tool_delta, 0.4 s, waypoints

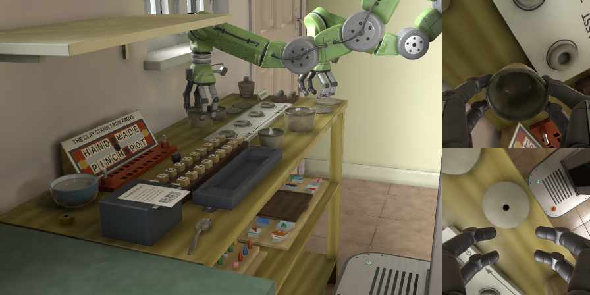R 315 392 1730, 0 100 0, 52 0 -85, 48, tips 19 -32 131, 18 32 131, -18 32 131, -18 -32 131. L -75 381 1519, -6 100 -3, 52 1 -86, 65, tips 19 41 146, 18 -39 146, -18 -39 146, -18 42 146. Base. Camera 453, -1 31 95, 100 3 0

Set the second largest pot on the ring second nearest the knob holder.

R500500500500500500501t500500500i500501500m500501500r500500499 L643466480499501500485t500489499i500516498m500517497r500483498 B500500500
